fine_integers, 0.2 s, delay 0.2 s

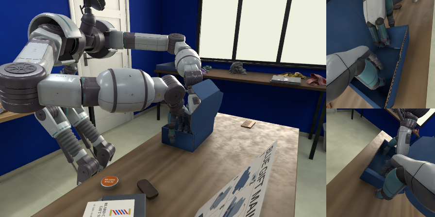R 678 -228 52, -2 -8 -100, 27 96 -8, 57, tips 22 21 153, 30 98 155, 6 99 155. L 717 -68 27, -8 13 -99, -49 86 15, 30, tips 22 -33 153, 30 -83 155, 6 -83 155. Base. Camera 853 -1024 461, -27 90 -33, 96 29 1
67841,-22835,5238,-4353,-30993,1318,5712,2177,2082,15334,2963,9750,15462,601,9917,15459,71720,-6757,2662,7854,-29864,-2210,2963,2167,-3315,15291,2976,-8330,15454,550,-8304,15466,0,0,0

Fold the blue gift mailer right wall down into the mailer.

68015,-22913,3335,-4323,-30699,2950,4617,2182,2619,15234,2963,9191,15362,585,9412,15406,71686,-6687,1564,7849,-29835,-2514,3781,2162,-3305,15292,3007,-9891,15688,607,-8362,15522,15,-3,-5
